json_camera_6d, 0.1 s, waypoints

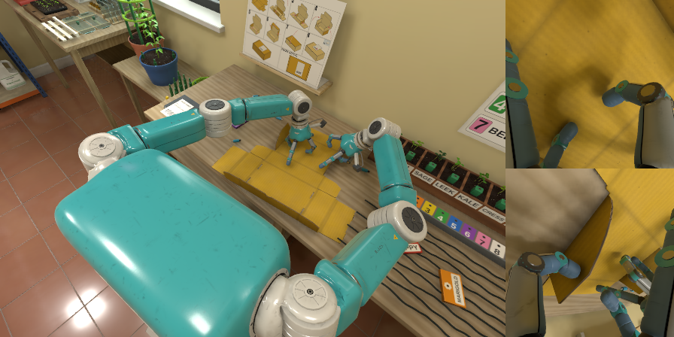R 300 -60 915, -41 23 88, -61 -79 -8, 36, tips 0 -23 111, 97 0 108, 0 27 111, -96 0 109. L 192 -72 978, 16 70 69, 79 32 -51, 42, tips 0 26 111, 95 0 109, 0 -28 112, -97 0 108. Base. Camera 733, 3 -61 -79
{"right": {"position": [0.300, -0.060, 0.915], "rotation": [-0.678, 0.571, -0.464, -0.610, -0.789, -0.080], "gripper": 0.036, "thumb": [0.000, -0.023, 0.111], "index": [0.097, 0.000, 0.108], "middle": [0.000, 0.027, 0.111], "ring": [-0.096, 0.000, 0.109]}, "left": {"position": [0.192, -0.072, 0.978], "rotation": [0.585, -0.634, 0.506, 0.795, 0.324, -0.514], "gripper": 0.042, "thumb": [0.000, 0.026, 0.111], "index": [0.095, 0.000, 0.109], "middle": [0.000, -0.028, 0.112], "ring": [-0.097, 0.000, 0.108]}, "base": [0.000, 0.000, 0.000]}

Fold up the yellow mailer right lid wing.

{"right": {"position": [0.275, -0.072, 0.930], "rotation": [-0.679, 0.569, -0.464, -0.535, -0.816, -0.219], "gripper": 0.043, "thumb": [0.000, -0.030, 0.113], "index": [0.096, 0.000, 0.108], "middle": [0.000, 0.027, 0.111], "ring": [-0.096, 0.000, 0.108]}, "left": {"position": [0.194, -0.064, 0.983], "rotation": [0.587, -0.628, 0.511, 0.791, 0.311, -0.527], "gripper": 0.043, "thumb": [0.000, 0.027, 0.112], "index": [0.096, 0.000, 0.108], "middle": [0.000, -0.029, 0.117], "ring": [-0.097, 0.000, 0.108]}, "base": [0.000, 0.000, 0.000]}
